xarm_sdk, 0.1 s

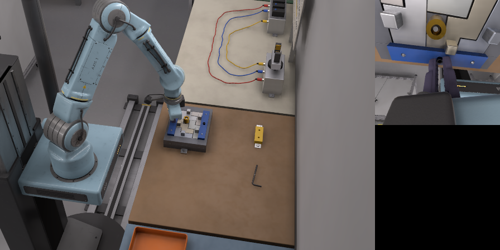R 372 255 913, 0 0 -100, 35 -94 0, 9. Base. Camera 611 -1035 2163, -10 71 -70, 99 16 2
arm.set_servo_cartesian([371.6, 255.5, 913.0, 179.9, -0.2, 20.3])
arm.set_gripper_position(101)
base.move(0.0, 0.0, 0.0)

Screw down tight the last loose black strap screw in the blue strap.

arm.set_servo_cartesian([371.6, 255.5, 913.9, 179.9, -0.2, 18.8])
arm.set_gripper_position(0)
base.move(0.0, -0.1, 0.0)
